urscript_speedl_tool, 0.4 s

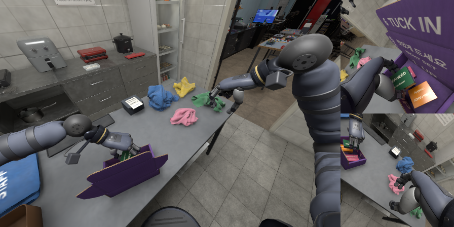R 188 273 313, 0 100 0, -75 0 66, 41, tips 15 19 124, 23 75 125, 6 75 125, -10 41 66, -21 39 59. L -183 472 219, 3 100 -6, -99 2 -12, 50, tips 15 -13 125, 24 -78 126, 6 -78 125, -10 -43 56, -22 -42 51. Base. Camera 1419, 0 70 72, 100 0 0

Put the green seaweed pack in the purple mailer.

speedl(in_tool([0.000, 0.000, 0.000, 0.00, 0.00, 0.00]), a=5) # right
rq_move(146) # right
set_thumb([0.000, 0.000, 0.000]) # right
set_index([0.000, 0.000, 0.000]) # right
set_middle([0.000, 0.000, 0.000]) # right
set_ring([0.000, 0.000, 0.000]) # right
set_little([0.000, 0.000, 0.000]) # right
speedl(in_tool([0.021, -0.005, 0.101, 0.02, 0.02, -0.02]), a=5) # left
rq_move(161) # left
set_thumb([0.000, 0.000, 0.000]) # left
set_index([0.000, 0.000, 0.000]) # left
set_middle([0.000, 0.000, 0.000]) # left
set_ring([0.000, 0.000, 0.000]) # left
set_little([0.000, 0.000, 0.000]) # left
set_base([0.000, 0.000, 0.000])
